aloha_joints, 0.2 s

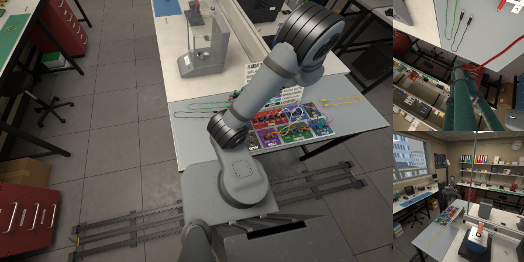R joints -7 74 23 122 15 79 -80, 446 -100 1131, 37 56 -74, -42 -61 -67, 16. Torso joints 893. Base. Camera 3 158 1708, 46 -8 -89, -17 -98 0
[-0.119, 1.284, 0.405, 2.123, 0.265, 1.373, -1.392, 0.12, 0.893, 0.000, 0.000, 0.000]

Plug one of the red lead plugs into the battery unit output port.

[-0.173, 1.292, 0.287, 2.106, 0.200, 1.238, -1.111, 0.08, 0.893, 0.000, 0.000, 0.000]
